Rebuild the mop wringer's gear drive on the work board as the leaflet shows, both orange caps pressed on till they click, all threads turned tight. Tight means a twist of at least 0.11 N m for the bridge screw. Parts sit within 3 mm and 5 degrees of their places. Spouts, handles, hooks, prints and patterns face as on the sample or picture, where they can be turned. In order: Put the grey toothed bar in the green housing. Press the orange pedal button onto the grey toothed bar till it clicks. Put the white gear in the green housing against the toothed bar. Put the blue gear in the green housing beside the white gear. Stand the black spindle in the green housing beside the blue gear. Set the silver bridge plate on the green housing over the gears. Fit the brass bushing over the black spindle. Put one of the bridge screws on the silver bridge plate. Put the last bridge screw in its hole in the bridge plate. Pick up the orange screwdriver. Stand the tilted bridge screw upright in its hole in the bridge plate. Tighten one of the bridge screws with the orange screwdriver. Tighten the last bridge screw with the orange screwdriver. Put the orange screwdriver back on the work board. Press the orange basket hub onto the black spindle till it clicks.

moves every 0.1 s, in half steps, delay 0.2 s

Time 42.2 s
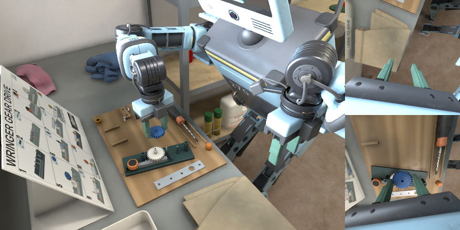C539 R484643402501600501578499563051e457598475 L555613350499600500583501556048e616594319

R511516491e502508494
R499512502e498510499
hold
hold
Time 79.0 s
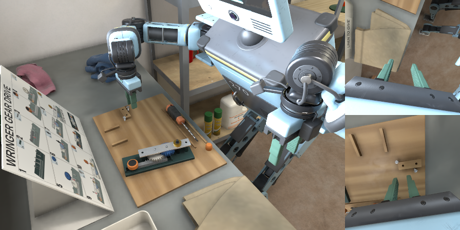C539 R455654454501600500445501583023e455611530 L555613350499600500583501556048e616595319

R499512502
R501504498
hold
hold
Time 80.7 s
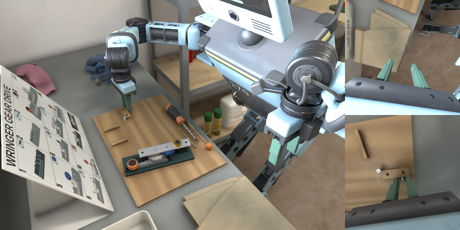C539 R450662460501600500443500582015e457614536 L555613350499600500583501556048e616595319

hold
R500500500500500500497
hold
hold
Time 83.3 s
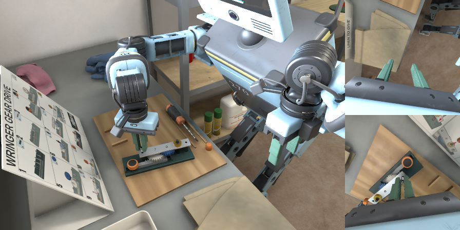C539 R471649391501600500403501523010e461606466 L555613350499600500583501556048e616594319

R498502499
R498504499
R500510500
R500516500
R500518500
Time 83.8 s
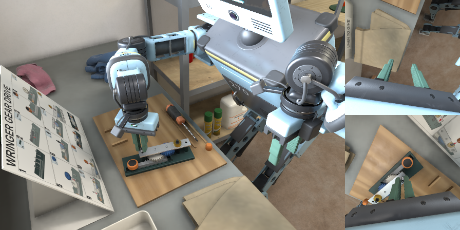C539 R471649391501600500403501523010e461606466 L555613350499600500583501556048e616594319

R500522500
R500524500
R498520499501500498506
hold
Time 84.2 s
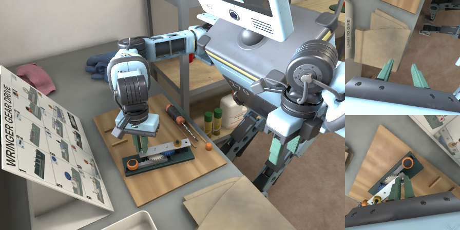C539 R471651391500600499403500523010e461607466 L555612350499600500583501556048e616594319

hold
R500512500
hold
hold
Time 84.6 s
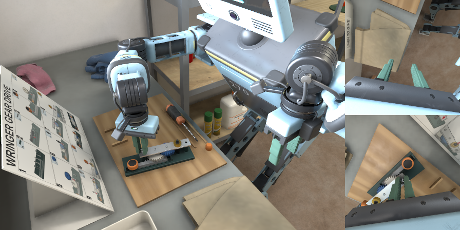C539 R471652391501600500403501523010e460608466 L555613350499600500583501556048e616594319

hold
R500510500502546501500
R500510500502592501500e501498498
R500510500500610500500e499500502
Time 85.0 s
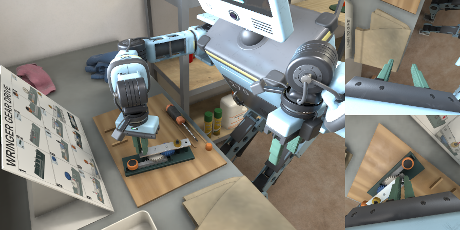C539 R471652391501600500403501523010e460608466 L555613350499600500583501556048e616594319

R497508501500612500500e499502502
R497508501500614500500e499502502
R497508501500614500500e499502502
R500508500500614500500e500500500
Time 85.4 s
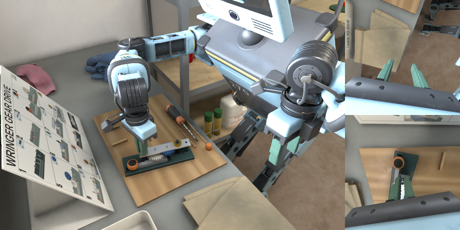C539 R471652391501600500443500582010e460607466 L555613350499600500583501556048e616594319

R500508500500614500500
R500508500500614500500
R499508502501612498500
R500508500501612498500e500500500
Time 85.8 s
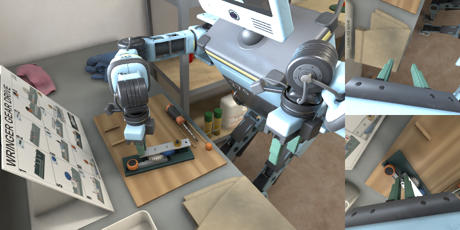C539 R471652391500600500523500597010e460607467 L555612350499600500583501556048e616594319

R500508500500614500500e499496502
R500508500500614500500e499498502
R499508502500614500500e499502502
R499508502500614500500e499502502
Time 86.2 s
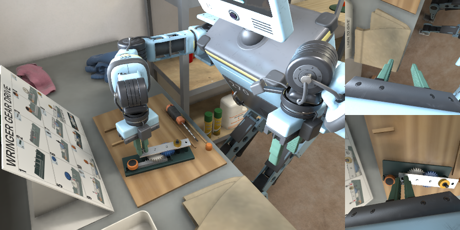C539 R471652391501600500581500558010e460606467 L555613350499600500583501556048e616594319

R499508502501614498500e501502496
R500508500501612498500e500504500
R500508500502612501500e501500498
R500508500502614501500e501502498
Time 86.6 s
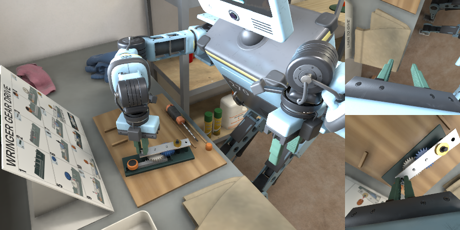C539 R471652391501600500595499469010e460606467 L555613350499600500583501556048e616594319

R499508502501614498500
R497508501500614500500e500500500
R498508499500614500500e499496504
R498508499500612500500e500498500
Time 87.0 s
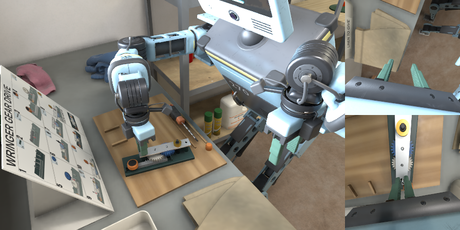C539 R472652391501600500542500409010e460606466 L555612350499600500583501556048e616594319

R498508499500612500500e500502500
R497508501500614500500e499502502
R499508502500606500500e499500502
R499508502500568500500
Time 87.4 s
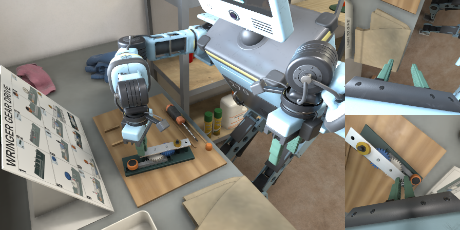C539 R471652391500600500461500408010e461605466 L555613350499600500583501556048e616594319

hold
hold
hold
R500508500501500498510
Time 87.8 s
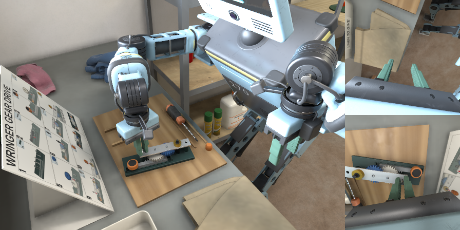C539 R471652391500600500421500438010e460605467 L555613350499600500583501556048e616594319

R500508500501500498506
hold
hold
hold
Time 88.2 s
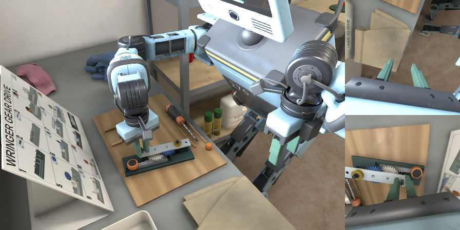C539 R471653391501600500421501438016e460605467 L555613350499600500583501556048e616594319

hold
R497482505
R493462517
R480464547500494500500
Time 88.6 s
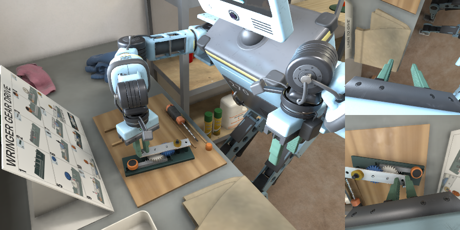C539 R471653391501600500421501438016e461605467 L555613350499600500583501556048e616594319

R468484577500488500508
R459502593500486500500e466502593
R457514596500486500500
R459518597502488501500
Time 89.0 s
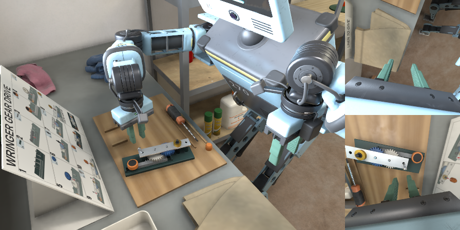C539 R466647403501600500425500434024e457603476 L555613350499600500583501556048e616594319

R460518596503488499500
R458518595501486498500
R458518595500486500500e497510601
R460520596500486500500e503508599
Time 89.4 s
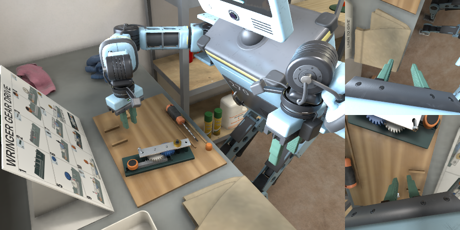C539 R457651423501600500432501427024e452606497 L555613350499600500583501556048e616594319

R461520590500488500500
R474522557500492500500
R490520522
R498512503
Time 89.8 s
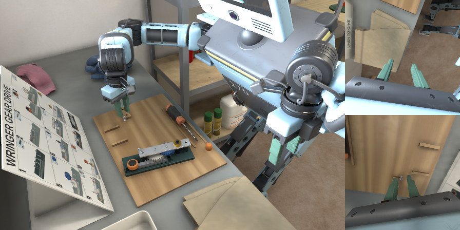C539 R449655443500600499439500421024e452609518 L555612350499600500583501556048e616594319

hold
hold
hold
R501500498
hold
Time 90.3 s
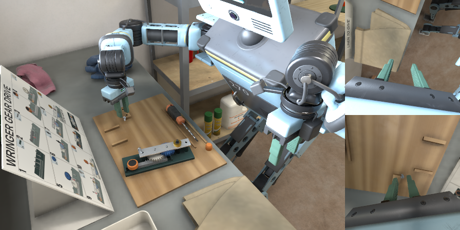C539 R448657444500600500440500420024e452610521 L555613350499600500583501556048e616594319

hold
hold
R500510500
R500522500
R500526500
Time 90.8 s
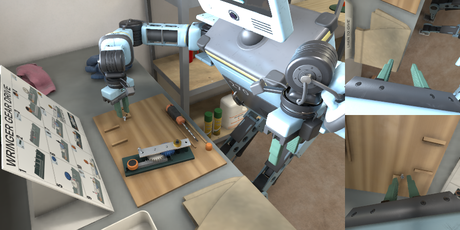C539 R448657444500600500440500420024e452610520 L555613350499600500583501556048e616594319

R500520500
R500512500
hold
hold
